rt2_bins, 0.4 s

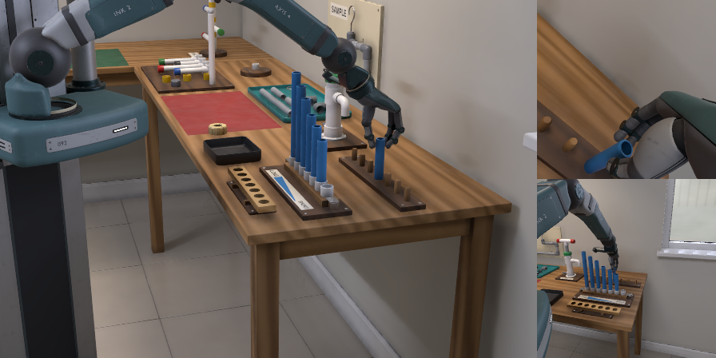R 418 629 901, 0 0 -100, 51 86 0, 19, tips 15 29 124, 24 64 126, 7 63 125. Base. Camera 1358 -743 1408, -64 68 -34, 73 69 0

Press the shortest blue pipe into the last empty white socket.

0 128 128 127 128 128 128 251 128 130 127 127 126 127 127 126 128 128 128 128
